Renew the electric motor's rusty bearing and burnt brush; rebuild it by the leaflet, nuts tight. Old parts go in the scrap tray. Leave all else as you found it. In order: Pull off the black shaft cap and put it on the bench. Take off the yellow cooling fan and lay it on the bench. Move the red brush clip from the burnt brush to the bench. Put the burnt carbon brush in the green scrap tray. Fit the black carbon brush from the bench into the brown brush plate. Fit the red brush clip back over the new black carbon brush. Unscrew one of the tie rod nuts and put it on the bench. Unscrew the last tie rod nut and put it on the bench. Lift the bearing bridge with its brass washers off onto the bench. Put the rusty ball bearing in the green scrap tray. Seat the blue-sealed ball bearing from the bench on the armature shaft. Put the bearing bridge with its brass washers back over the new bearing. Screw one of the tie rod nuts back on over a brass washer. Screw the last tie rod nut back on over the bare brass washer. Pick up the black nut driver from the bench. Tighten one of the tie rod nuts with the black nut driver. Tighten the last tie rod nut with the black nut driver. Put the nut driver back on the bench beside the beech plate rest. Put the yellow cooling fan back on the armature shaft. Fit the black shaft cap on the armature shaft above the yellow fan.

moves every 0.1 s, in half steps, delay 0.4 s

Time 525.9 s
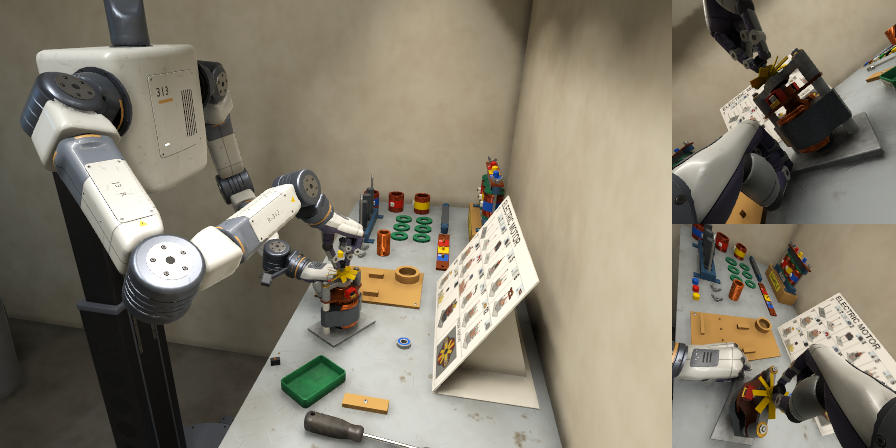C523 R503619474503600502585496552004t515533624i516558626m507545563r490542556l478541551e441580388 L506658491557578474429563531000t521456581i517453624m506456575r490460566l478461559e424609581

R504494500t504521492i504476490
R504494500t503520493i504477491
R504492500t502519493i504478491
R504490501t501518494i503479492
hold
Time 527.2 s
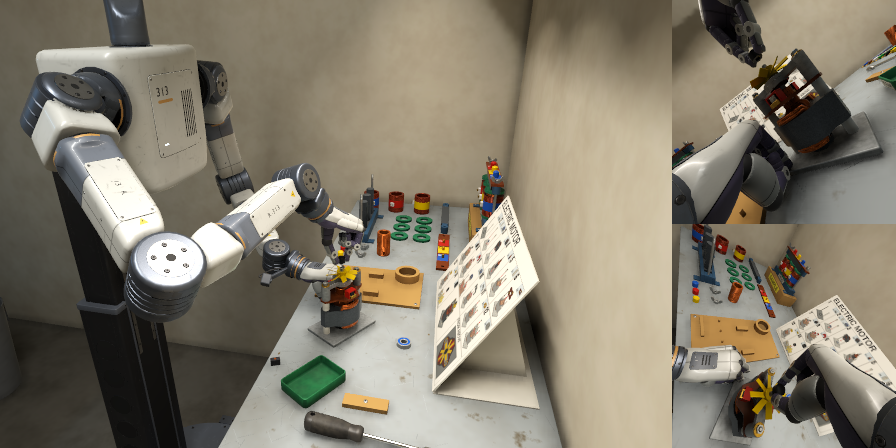C523 R503616474503600502585496552005t516531624i516557626m507545562r490543556l478541551e441579388 L506658491557578474429563531000t521456581i517453624m506456575r490460566l478461559e424609581

R529544423
R523574440
R518598458e474518495
R511610476e480528507
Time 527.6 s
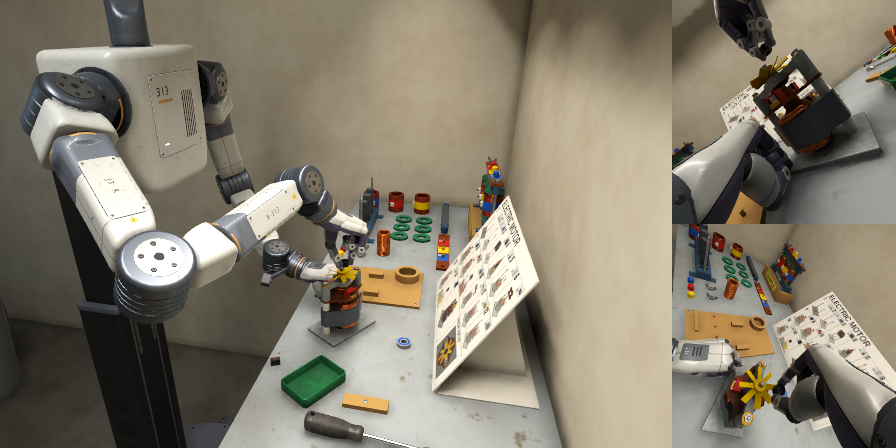C523 R506616465503600502585496552005t516531624i516558626m507545562r490543556l478541551e437576381 L506658491557578474429563531000t521456581i517453624m506456575r490460566l478461559e424609581

R508608486e484532515 Li503512495
R505600493e488534521 Li502510496
R505588498e491530522 Li502511495
R504572500e495524519 Li503512495
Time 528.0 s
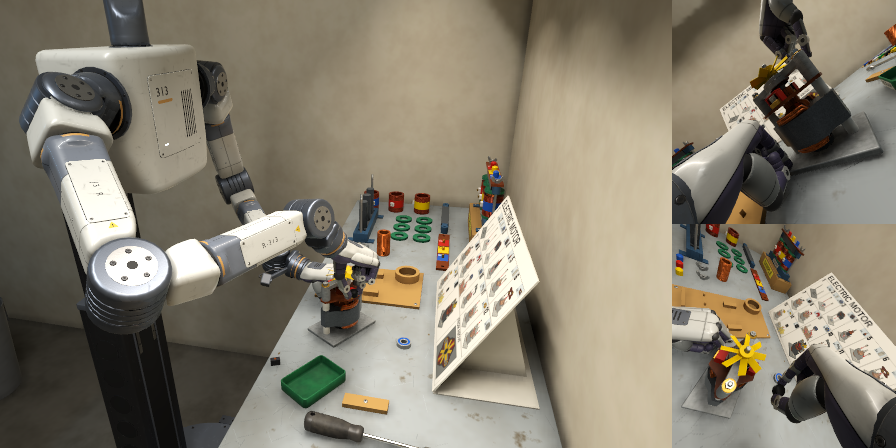C523 R509632454503600502585497552006t516531624i516557626m507545562r490543556l478541551e432579379 L506658491557578474429563531000t521456581i517453624m506456575r490460566l478461559e424610581

R503560499t501518494
R503544499
R504528500
R504514501 Li503511495
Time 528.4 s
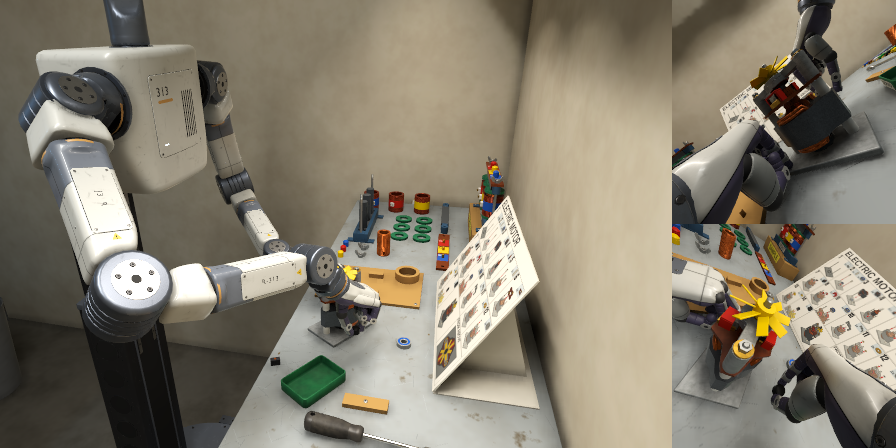C523 R510651452503600502585497552006t516531624i516557626m507545562r490543556l478541551e430585384 L506658491557578474429563531000t521456581i518454624m506456575r490460566l478461559e424609581

R504508501
Li502510495
Li502509496
hold
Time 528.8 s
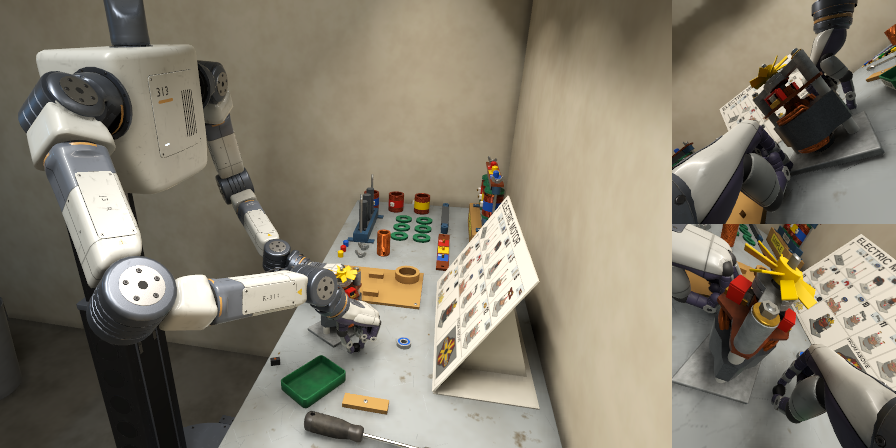C523 R510659452503600502585497552005t515531624i516557626m507545562r490543556l478541551e430587386 L506658491557578474429563531000t521457581i518455624m506456575r490460566l478461559e425609581

Li501509496
Li499510495
Rt502509497i502491497
Rt500499500i500499500
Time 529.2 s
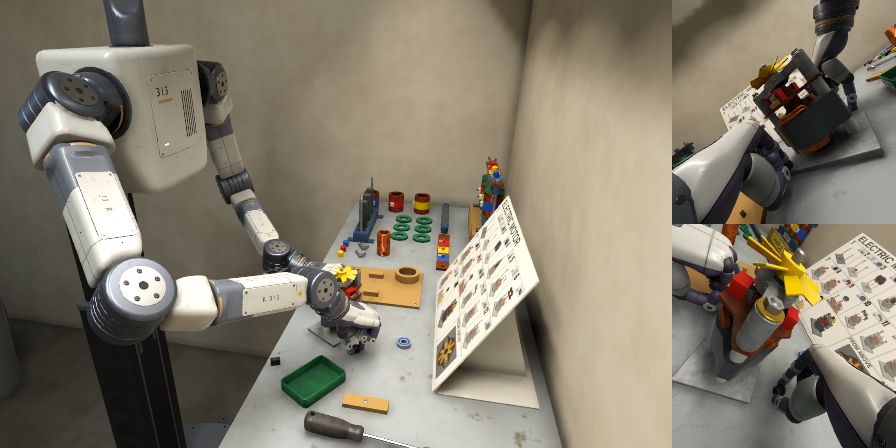C523 R510659452503600502585497552005t515531624i516557626m507545562r490543556l478541551e430587386 L506658491558578475429563531000t521456581i519454624m506456575r490460566l478461559e424609581

Rt500498500i500502500
Rt500496500i499504500
R502504501t500490500i499513499m500500502r500499502l500499501
Rt500488500i499515498m500497504r500497503l501498505 Li502511495
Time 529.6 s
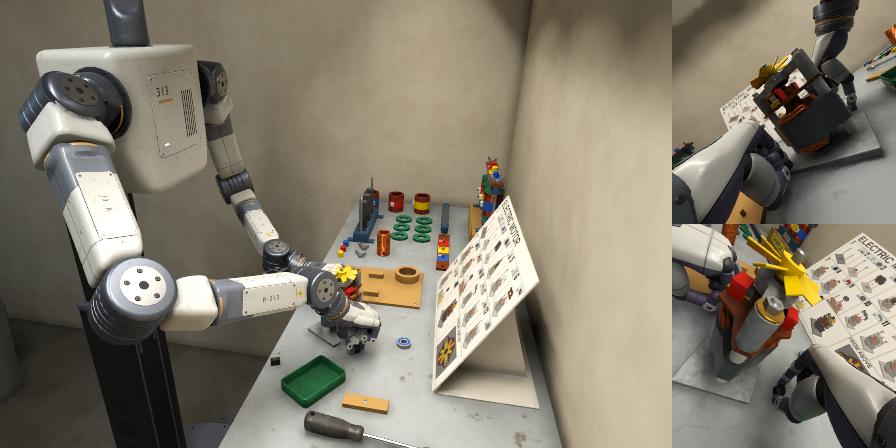C523 R510659452503600502585496552006t515531624i516558626m507545562r490543556l478541551e430587386 L506658491557578474429563531000t521456581i517454624m506456575r490460566l478461559e424609581

Rt501488500i500511499m500499505r500498506l500499504
Rt501491500i500502500m500498508r500499504l500499503
R503498499m500500506l500499505
R503490499m499500506r500500502
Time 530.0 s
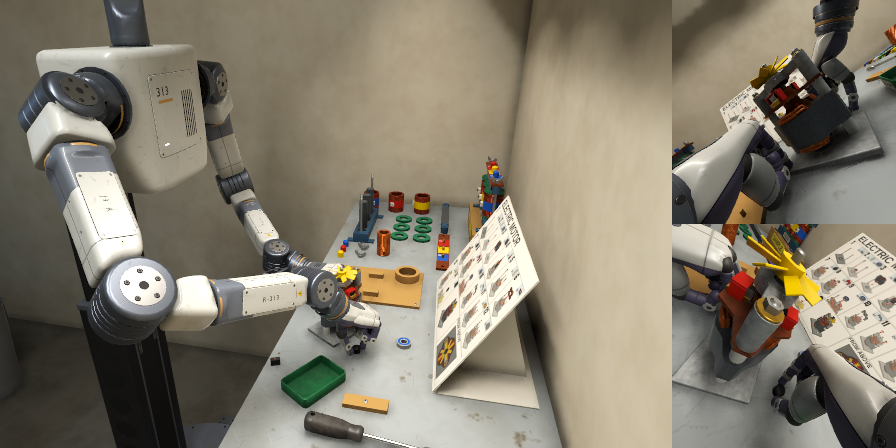C523 R510659452503600502585496552016t514525624i515566626m507545563r490542557l478541551e430587386 L506658491557578474429563531000t521456581i517453624m506456575r490460566l478461559e424609581

R504478500t500502501r500500502
R504472500t500508501i500499500r500500502
R504472500t500508500r500500502
R503480499r500500502
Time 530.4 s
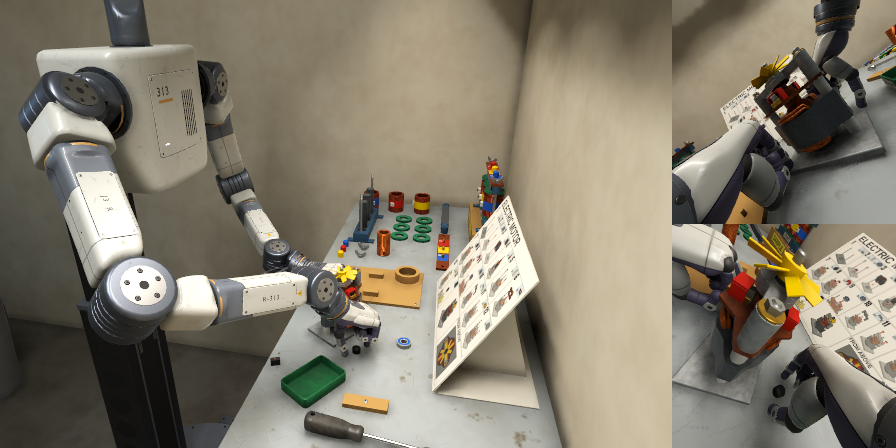C523 R510658452503600502585497552027t515515624i515571625m507543572r490540561l478539557e430587385 L506658491558578474429563531000t521456581i519453624m506456575r490460566l478461559e424609581

R503488499r500500502
hold
R504500500r500500501
hold
